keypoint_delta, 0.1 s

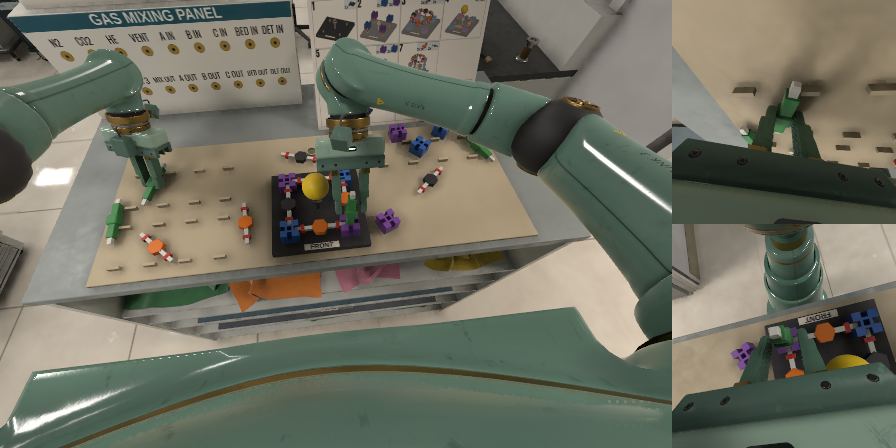R 27 407 260, 6 82 -57, -100 0 -10, 34. L -419 481 372, -9 91 -41, 98 0 -20, 21. Base. Camera 1389, 0 88 48, 100 0 0

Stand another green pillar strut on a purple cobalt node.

R500500500504500501495500500 L500500500480501505522501496 B500500500
